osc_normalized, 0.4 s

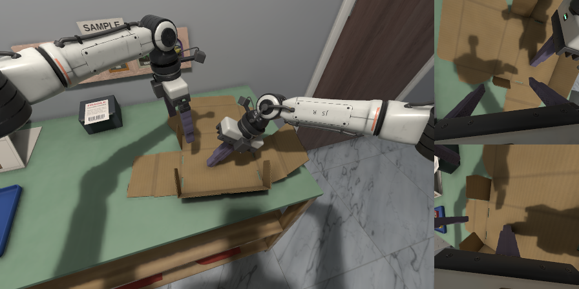R 500 3 776, -3 58 -81, 6 -81 -58, 0. L 581 93 864, -2 -4 -100, -88 -47 3, 125. Base. Head -2 50. Camera 144 -3 1284, 64 -2 -77, -4 -100 0

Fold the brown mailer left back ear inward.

[0.000, 0.000, 0.000, 0.000, 0.000, 0.000, 0.99, -0.015, 0.053, -0.023, 0.019, 0.020, -0.401, -0.96, 0.000, 0.000, 0.000, 0.000, 0.000]
